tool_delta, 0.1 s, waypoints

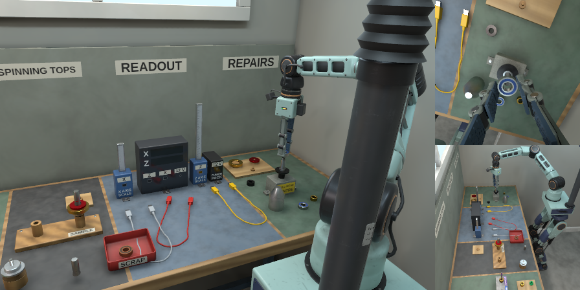R 245 453 1098, 0 100 0, 52 0 86, 34. Base. Camera 621, 1 38 93, 100 -3 0

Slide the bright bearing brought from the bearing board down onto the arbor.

R498500509500500500490 B500499500
